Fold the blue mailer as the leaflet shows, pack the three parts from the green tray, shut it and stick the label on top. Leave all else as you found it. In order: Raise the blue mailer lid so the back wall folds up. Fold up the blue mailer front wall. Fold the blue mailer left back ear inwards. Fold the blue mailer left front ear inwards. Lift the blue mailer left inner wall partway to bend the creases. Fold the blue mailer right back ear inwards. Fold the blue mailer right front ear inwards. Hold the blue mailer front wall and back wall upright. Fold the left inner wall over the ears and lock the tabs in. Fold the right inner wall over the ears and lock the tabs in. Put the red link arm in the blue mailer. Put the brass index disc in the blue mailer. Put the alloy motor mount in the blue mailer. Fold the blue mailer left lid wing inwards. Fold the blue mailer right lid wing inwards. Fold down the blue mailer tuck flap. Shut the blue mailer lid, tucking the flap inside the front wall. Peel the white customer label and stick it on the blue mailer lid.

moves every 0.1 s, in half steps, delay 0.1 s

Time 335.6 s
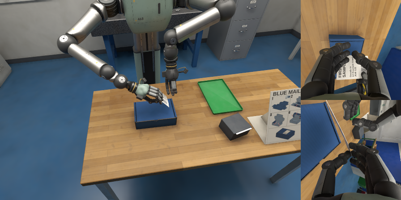C546 R508668412586550489550414494000t500493644i523503646m500506647r477502645e386606462 L527673431505594466514465407003t500511645i523490647m500490647r477490647e588575470

R497510506 L488506501
R493522509500502500500 L474516497500502500500
R485536510500504502500 L461524491500504500500
R483544508502504504500e502508502 L453528489
R482548502501502508500 L449534490500504500500
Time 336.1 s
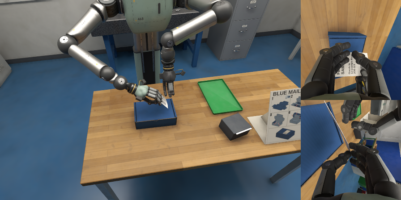C546 R506673413585551488550414493000t500493644i523503646m500506647r477502645e386608463 L521676430505594466512466407003t500511645i523490647m500490647r477490647e583577468

R485546494501500512500 L449534490
R483546492502500514500 L455536489
R481542490502502516500 L459538487
R481534490502500514500 L467532490
R487524494501500512500 L475526493
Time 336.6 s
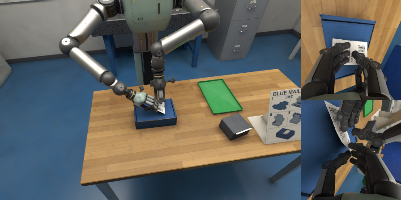C546 R500686412579560488559420491000t500493644i523503646m500506647r477502645e388609462 L508686426504594466511466407003t500511645i523490647m500490647r477490647e569585464

R494512499 L488526497
R500502502 L498528500
L502522502
Ri500497499 L504512502
L504508502
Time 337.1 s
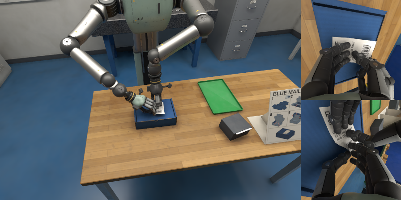C546 R498690410576564488563423490000t500492644i523502645m500506647r477502645e390609461 L504693425504594466511466407002t500511645i523490647m500491646r477492646e565590464

L504506500500500500500m500498501r500497502
L504506500m500497501r500496502
hold
Rt500505498m500491496 Lm500496502r500495503
R504496502t500502499m500497499 L504512502i500498501m500495502r500494503
